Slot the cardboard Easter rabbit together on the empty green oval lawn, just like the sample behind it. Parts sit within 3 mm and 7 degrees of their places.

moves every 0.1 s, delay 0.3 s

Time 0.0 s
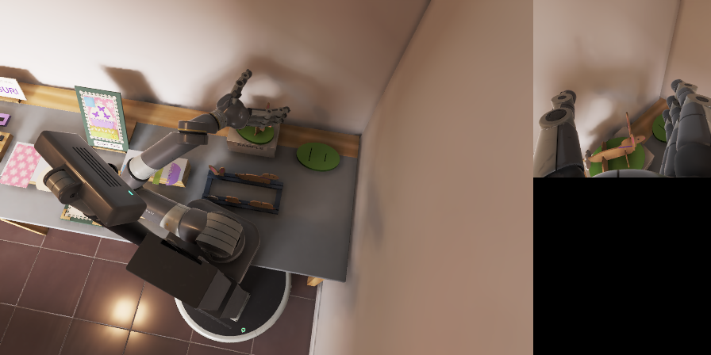C568 R500742418573525563561516422152t500408676i530590678m500590678r470590678e378790352

hold
R500499500
R500496500e500496500
R501493500e500492500
R501489499e500489500
R500486499e500486500
R500482500e500482500
R500479500e500479500
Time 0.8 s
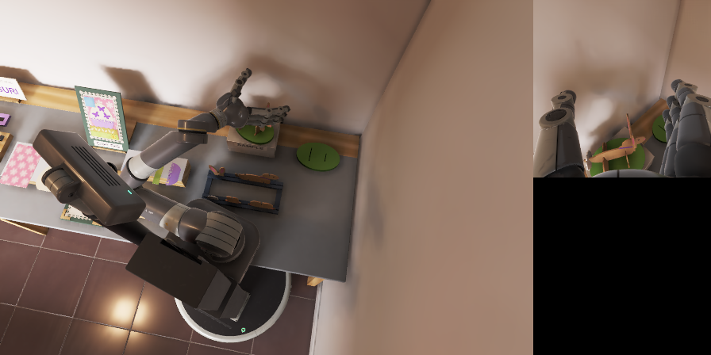C568 R500740418573525563561516422152t500408676i530590678m500590678r470590678e378787352

R501476500e500476501
R500475500e500475501
R500477500e500477500
R500478500e500478500
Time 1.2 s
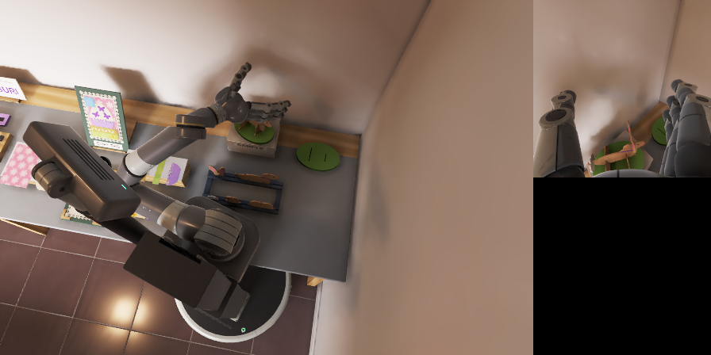C568 R500731418573525563561516422152t500408676i530590678m500590678r470590678e378777352

R500479500e500480500
R500480500e500480500
R500482500e500483500
R500483500e500484500
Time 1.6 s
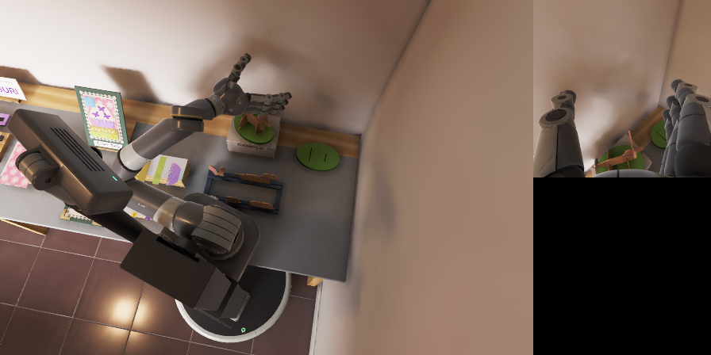C568 R500722418573525563561516422152t500408676i530590678m500590678r470590678e378769352

R500482500e500483500
R501482500e500482500
R501482500e500482500
R500481499e500482500
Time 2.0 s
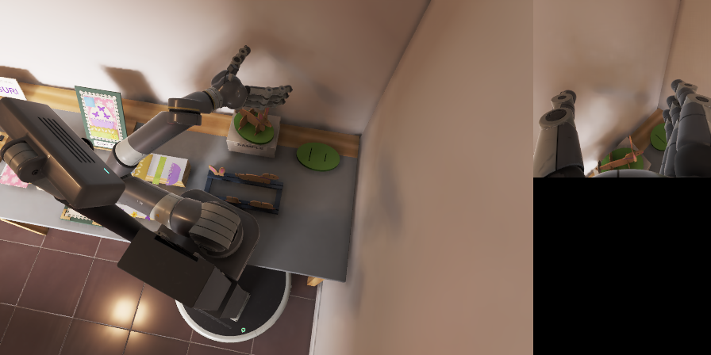C568 R500713418573525563561516422152t500408676i530590678m500590678r470590678e378759352

R500481499e500482500
R500481500e500481500
R500483500e500483500
R500484500e500484500
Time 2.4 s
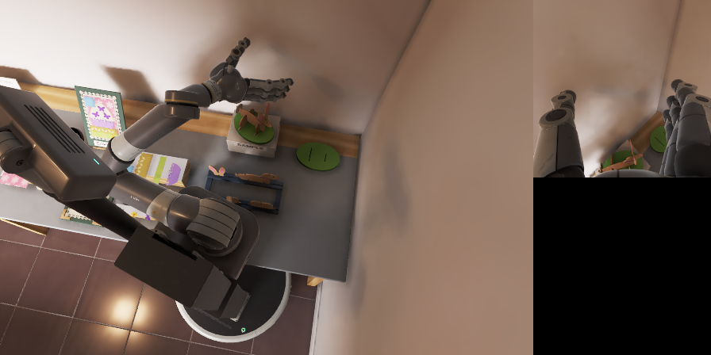C568 R500705418573525563561516422152t500408676i530590678m500590678r470590678e378751352

R500484500e500485500
R501483500e500483500
R501482500e500482500
R500481500e500481500
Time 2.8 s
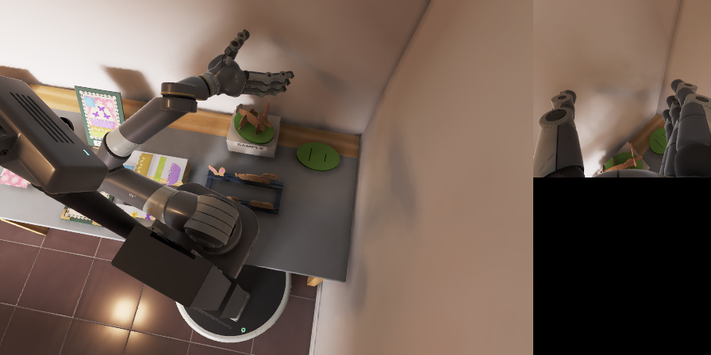C568 R500697418573525563561516422152t500408676i530590678m500590678r470590678e378744352

R500483500e500483500
R500483500e500483500
R500484500e501484500
R500482500e501482500
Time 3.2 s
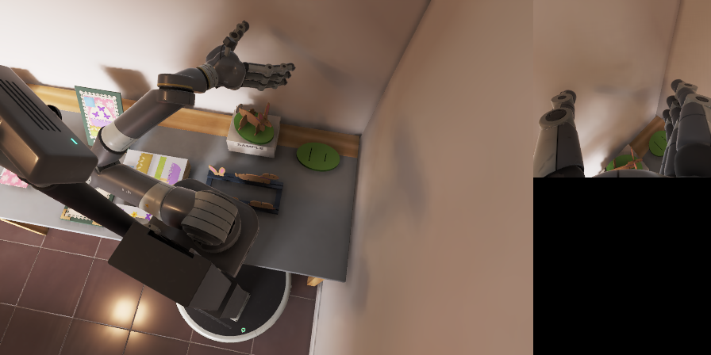C568 R500690418573525563561516422152t500408676i530590678m500590678r470590678e378737352

R500480499e500480500
R500482499e500482500
R500484500e500484500
R501484500e500484500
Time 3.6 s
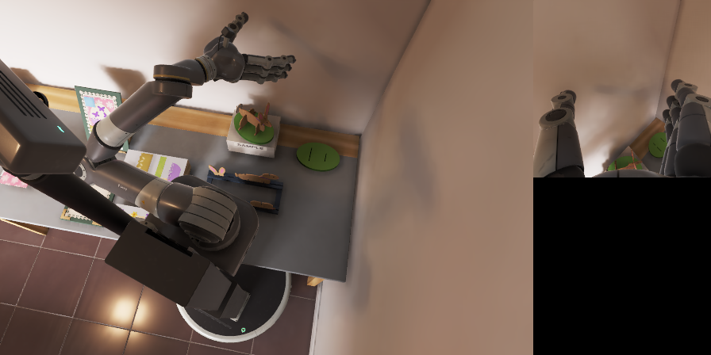C568 R500681418573525563561516422152t500408676i530590678m500590678r470590678e378728352

R501482500e500483500
R500481500e500482500
R500482500e500482500
R500482500e500482500
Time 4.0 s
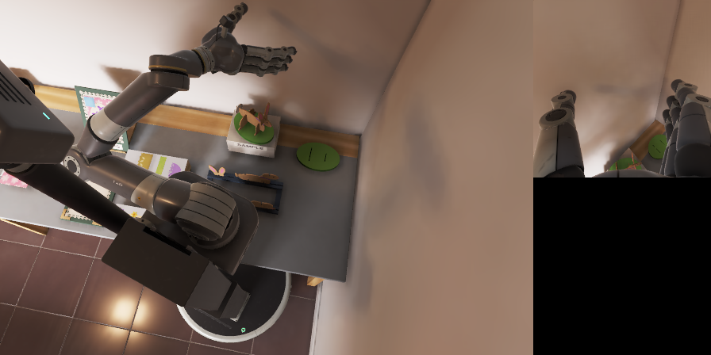C568 R500674418573525563561516422152t500408676i530590678m500590678r470590678e378720352

R500481500e500482500
R500482500e500483500
R500483500e500483500
R501484500e500484500
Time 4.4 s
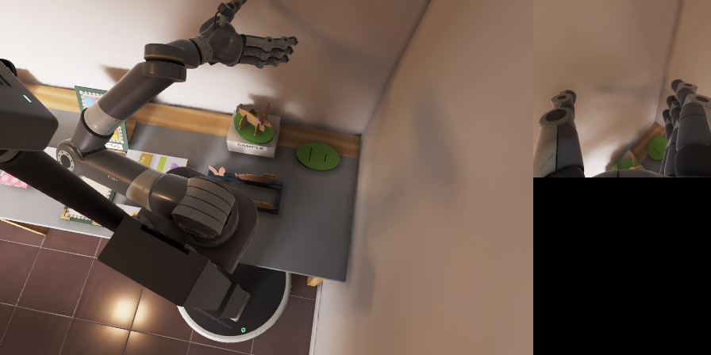C568 R500666418573525563561516422152t500408676i530590678m500590678r470590678e378712352

R501486500e501487499
R500490499e501491498
R500494499
hold
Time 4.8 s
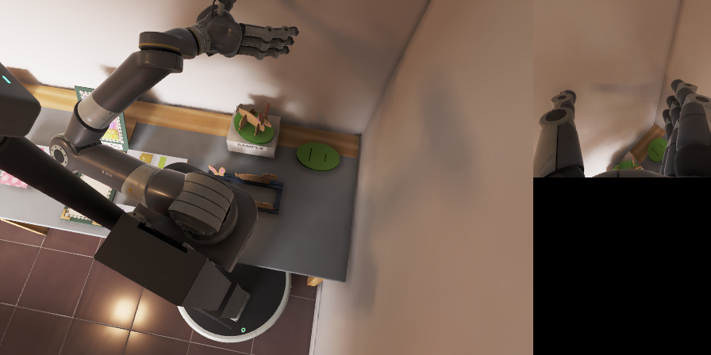C568 R500658418573525563561516422152t500408676i530590678m500590678r470590678e378705352

hold
hold
hold
B497500500
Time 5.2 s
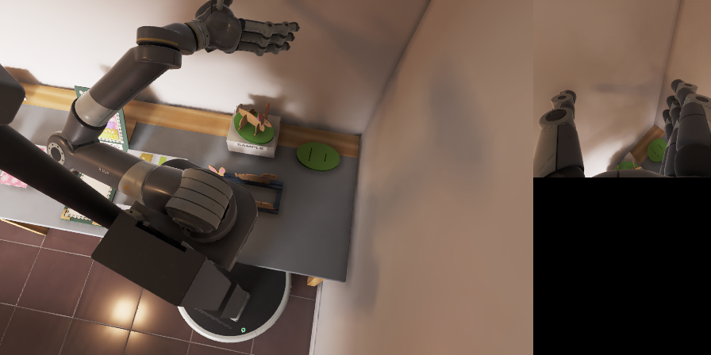C568 R500656418573525563561516422152t500408676i530590678m500590678r470590678e378704352

B488500500
B475500500
B461500499
B450500499
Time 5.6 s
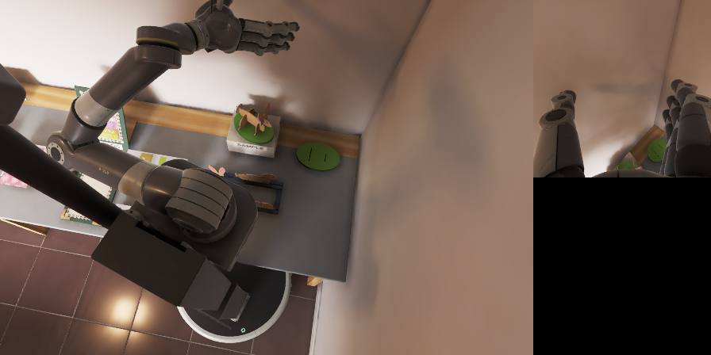C568 R499657417573526563561516422152t500408676i530590678m500590678r470590678e377704350

B444500499
B442500500
B443500499
B447500499
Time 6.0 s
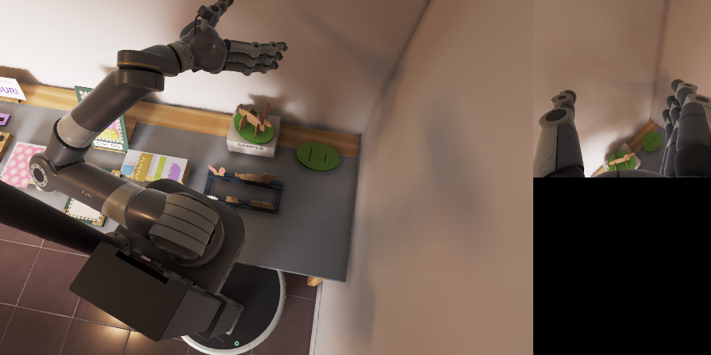C568 R490656398574525563561516422152t500408676i530590678m500590678r470590678e368704332

B455500499
B467500500
B481500500
hold
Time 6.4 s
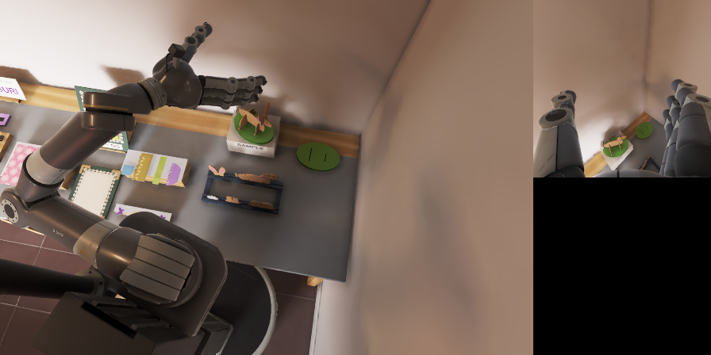C568 R479656377574525563561516422152t500408676i530590678m500590678r470590678e357704312

hold
hold
hold
hold
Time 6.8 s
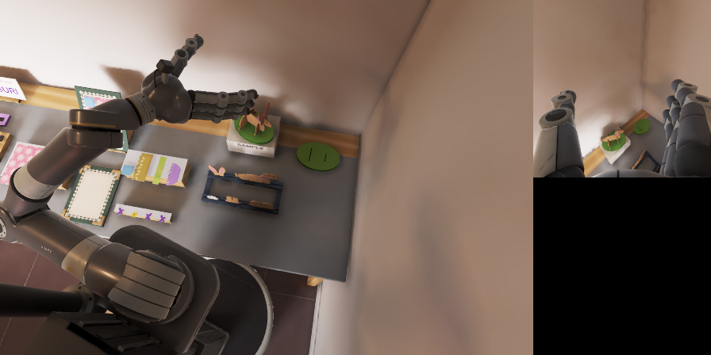C568 R477656373574525563561516422152t500408676i530590678m500590678r470590678e355704308

hold
hold
hold
hold
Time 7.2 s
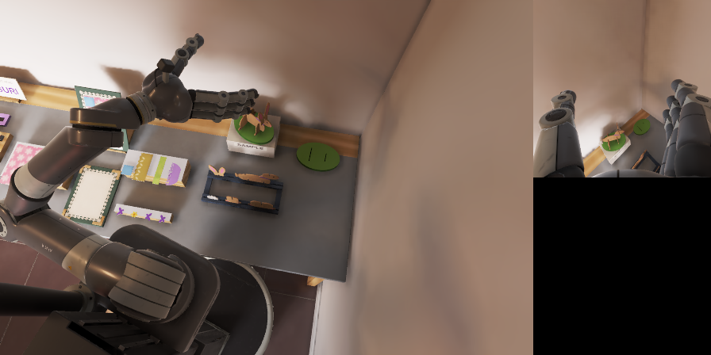C568 R477656373574525563561516422152t500408676i530590678m500590678r470590678e355704308

Ri500501499r500501499
Ri500509496r500509496
Ri500517491r500517491
Ri500527485r500527485
Ri500521487r500521487
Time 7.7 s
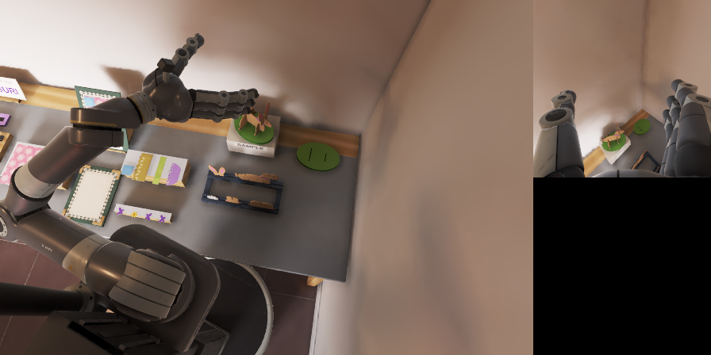C568 R477656373574525563561516422152t500408676i530591678m500590678r470591678e355704308

Ri500516489r500516489
Ri500506495r500506495
Ri500508493r500508493
Ri500505496r500505496
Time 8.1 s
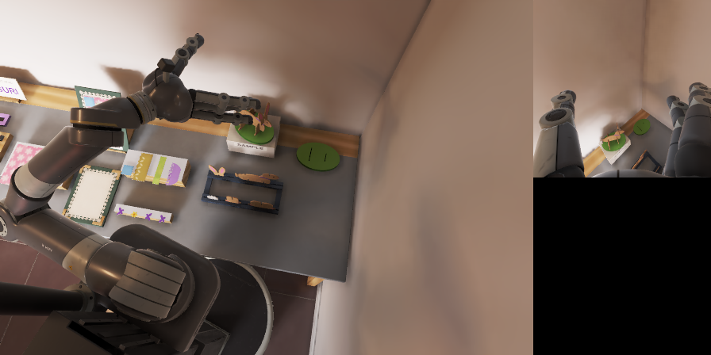C568 R477656373574525563561516422152t500407676i530618663m500590678r470618663e355704308

R505507501500500503500t500507500m500494500
R515524505498501510500t500512500m500488500
R525539508498502516500t500511500m500489500
R528545510498503519500t500509499m500490499
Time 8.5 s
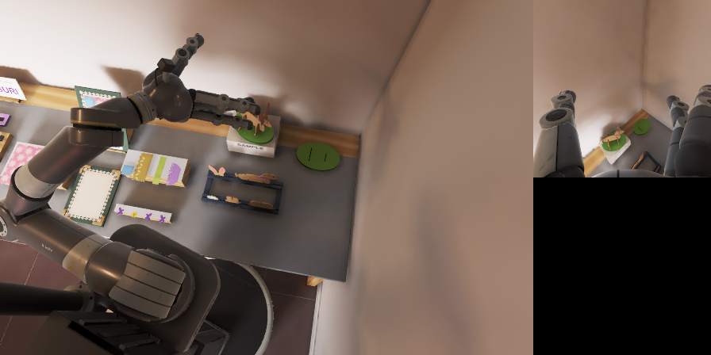C568 R477656373574526563561516422152t500408676i530624658m500590678r470624658e355703308

R527546510499503519500t500507499m500490499
R525545510500502518500t500507500m500489500
R525545509502503518500t500507500m500488500
R526546509503503519500t500507500m500488500
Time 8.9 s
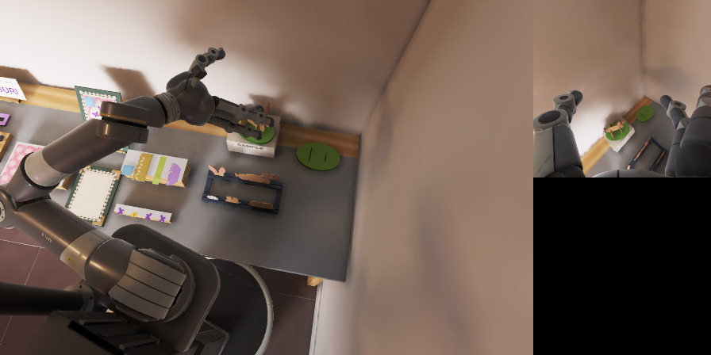C568 R487674377567544559552528419130t500421676i530624657m500575678r470624657e359693318

R525546509504503519500t500508500m500488500e527481532
R524546508505504518500t500508499m500488500
R523546506505504517500t500508499m500488500
R522546505506505517500t500509500m500488500
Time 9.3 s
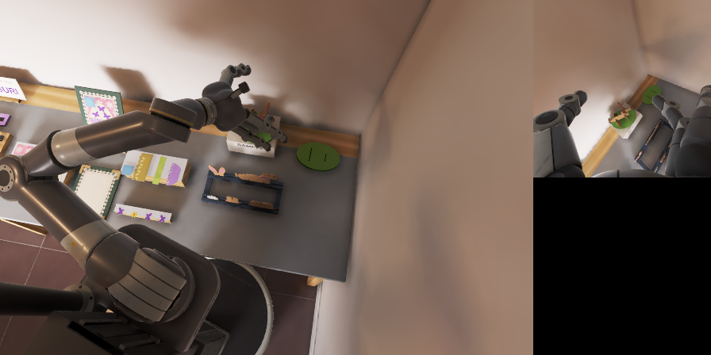C568 R498695381555559558539544419108t500429676i530624657m500560678r470624657e369684331

R521546504508505516500t500509500m500488500e531498526
R519547503509506516500t500510500m500488500e530504524
R516548502509507515500t500510500m500488500e530511521
R513548500509508514500t500510500m500488500e524517517
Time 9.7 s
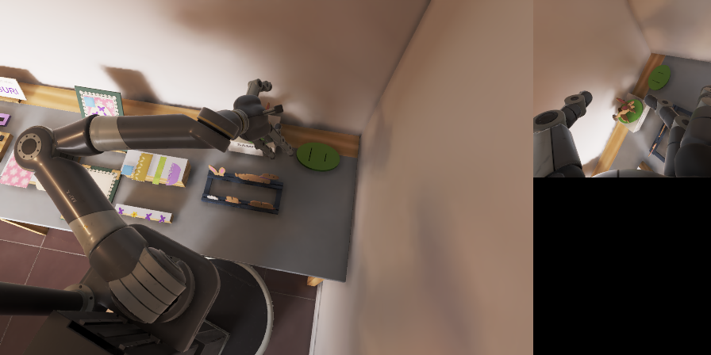C568 R508715384543567560519559421084t500438676i530624657m500546678r470624657e382682343

R509550499509510513500t500512500m500488500
R504552499509511511500t500512500m500494500
R497551498507513509500t500512500m500495500
R490552495504515508500t500512500m500496500e483519488
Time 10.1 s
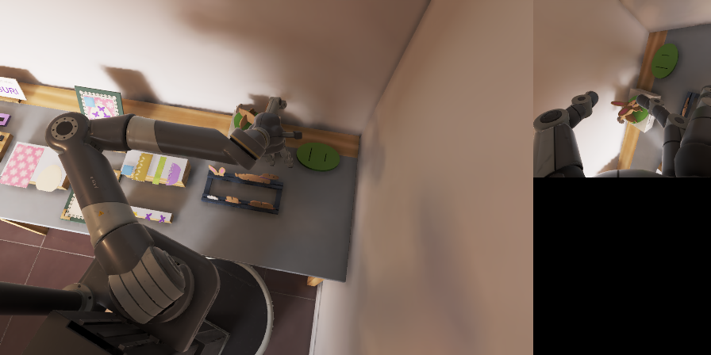C568 R515737385535567565496571430059t500449676i530624657m500531678r470624657e392688350

R482549492500516507500t500512500m500497500e473514481
R476546490497516506500t500512500e468502478
R472542488494517505500t500504499i500499501m500492498r500499501e469485478
R470536486491517505500t500502500i500500499m500499500r500500499e473474480
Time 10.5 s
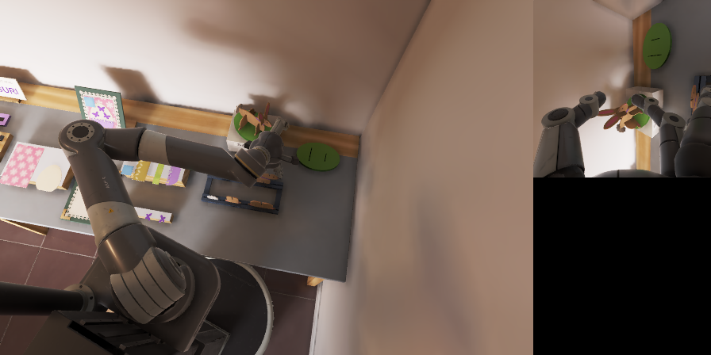C568 R512759384539566564472575440038t500463676i530624657m500525678r470624657e387696346

R468531484489516505500t500504499i500499500m500496499r500499500e482463485
R468527483488515505500t500511497i500496504m500488495r500496504
R469522483488515506500t500504500i500501499m500503500r500501499
R470518483488515506500m500506502
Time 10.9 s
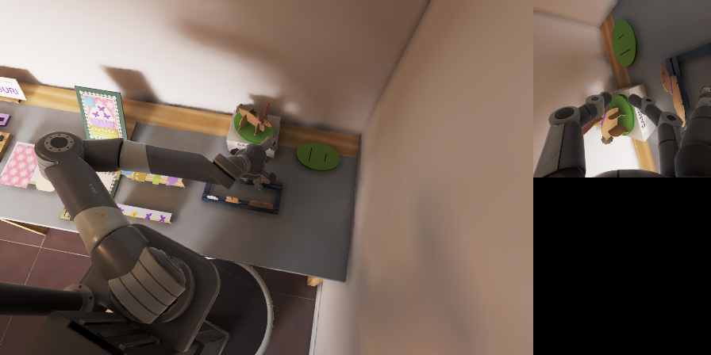C568 R500777378547575547451566443027t500470676i530623658m500520677r470623658e376687338

R474514485488513505500i500502498r500502498e526441508
R482508492491509504500e529453509
R489504495494506503500e532460510
R491503495495505503500i500504496r500504496e537462511
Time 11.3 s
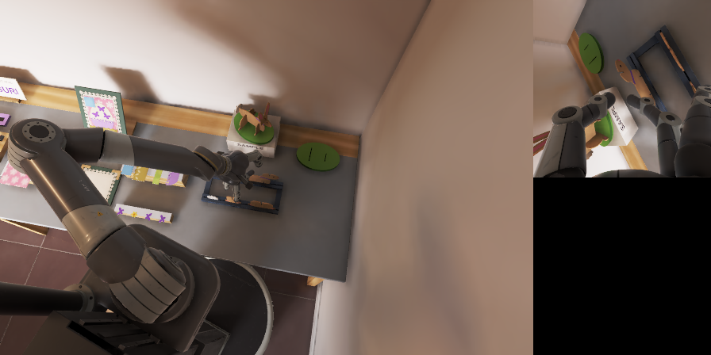C568 R487787370548585523434552446023t500475675i530620661m500521677r470620661e380664338

R491504493495505503500e547460512
R491505494495505502500e562457513
R492504496496504502500i500504496r500504496e572459512
R493502498497504502500e575466509
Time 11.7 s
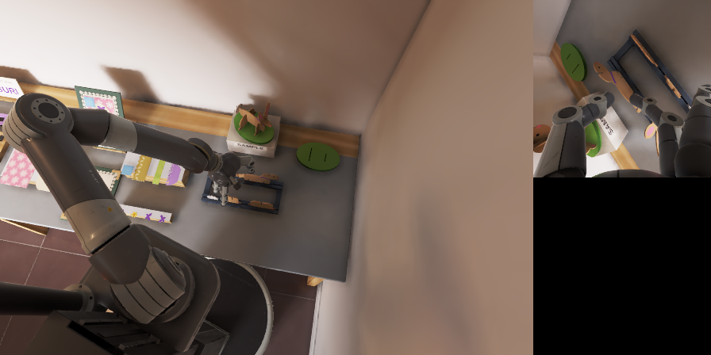C568 R481790367545588511427544448025t500475676i530622659m500523678r470622659e394649342

R493500497496504502500e566476505
R493500498496504503500e548486502
R492502497496504503500
R492503496496504502500
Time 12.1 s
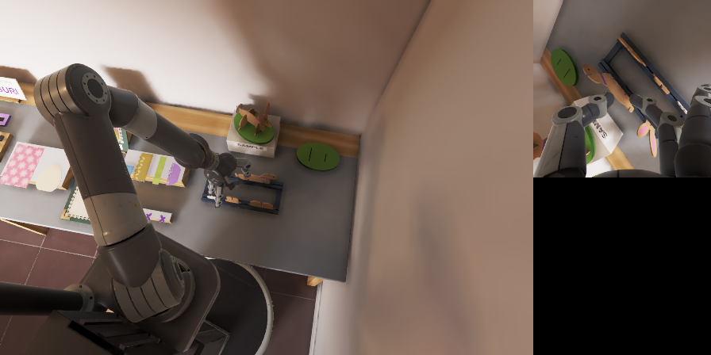C568 R478791365544590503423540451025t500475676i530621660m500523678r470621660e422635346

R492502495495504502500
R488503494491505503500
R483504492486506504500e545508505
R483504490482502503500e538514508
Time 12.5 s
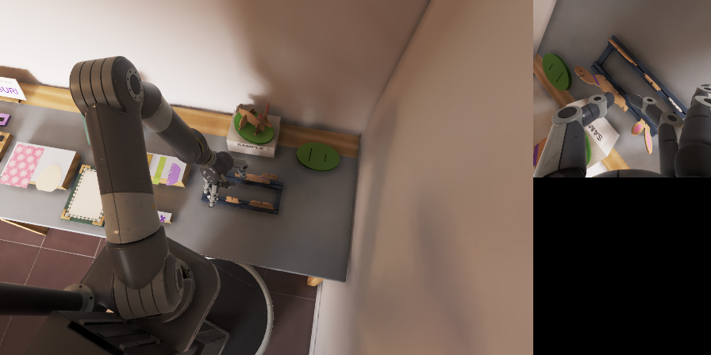C568 R474792363541591495419535453025t500475676i530621660m500523678r470621660e434633347

R487503490482496502500
R490503490484491500500
R494503490486488498500
R497503492488487497500
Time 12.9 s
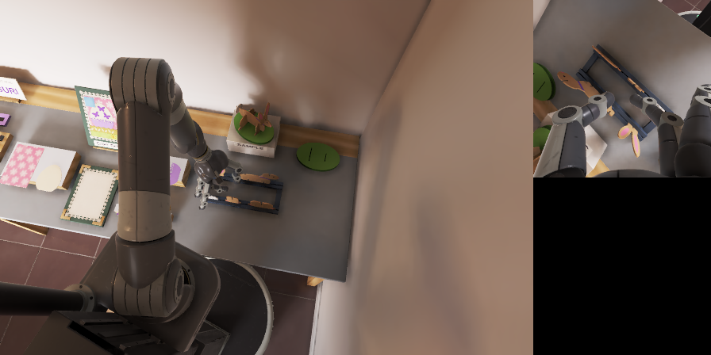C568 R468793360538590477416523452025t500475676i530621660m500523678r470621660e447636349

R498502494489486497500
R498502495489484497500
R499502496490484497500
R499502497491484497500
